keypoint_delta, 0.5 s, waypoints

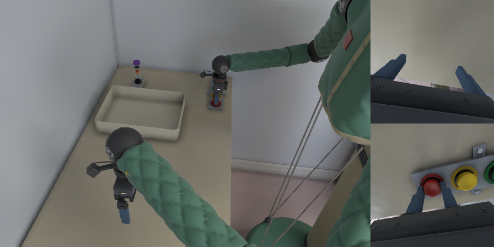R 203 967 1308, 0 100 0, 12 0 99, 35. L -114 728 515, 0 100 0, 12 0 99, 110. Base. Camera 1803, 3 65 76, 100 -4 0

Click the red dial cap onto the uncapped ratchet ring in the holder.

R501500500497500484501500513 L500499502499501499499501499 B500500500
